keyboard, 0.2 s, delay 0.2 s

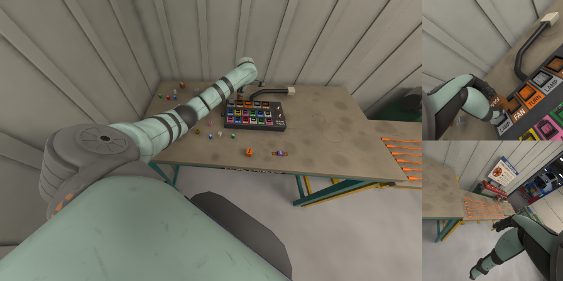R 583 199 -63, 0 100 0, 87 0 50, 81, tips 13 -10 103, 18 89 104, 3 90 105. L 135 471 593, -1 100 0, -8 -1 -100, 18, tips 14 -22 104, 17 -54 105, 4 -53 105. Base. Camera 575, -2 83 55, 100 3 0

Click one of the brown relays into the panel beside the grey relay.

L> d1 w1 x14
